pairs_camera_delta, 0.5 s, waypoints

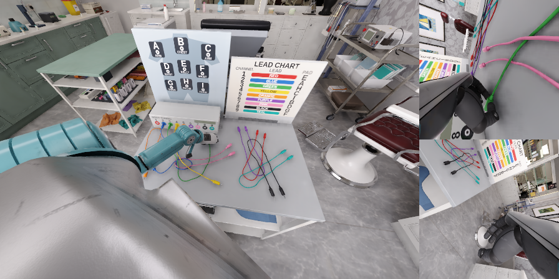R 504 299 301, 42 63 66, 14 -76 64, 24, tips 15 27 124, 21 66 125, 4 66 125. L -5 13 776, -7 13 99, -99 11 -8, 2, tips 18 -35 106, 18 -58 107, 7 -44 68. Base. Head 43 50. Camera 601, 0 -64 -76

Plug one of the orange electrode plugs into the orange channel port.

R: position x=+0 y=+0 z=+0 thumb thumb_x=+0 thumb_y=+0 thumb_z=+0 index index_x=+0 index_y=+0 index_z=+0 middle middle_x=+0 middle_y=+1 middle_z=+0 | L: position x=+9 y=-16 z=-49 rotation rx=-0.8 ry=+5.3 rz=+6.3 grip=-2 thumb thumb_x=+1 thumb_y=-14 thumb_z=-8 index index_x=+3 index_y=+15 index_z=-9 middle middle_x=+0 middle_y=+0 middle_z=-5 | base forward=+0 left=+0 turn_left=+0.0
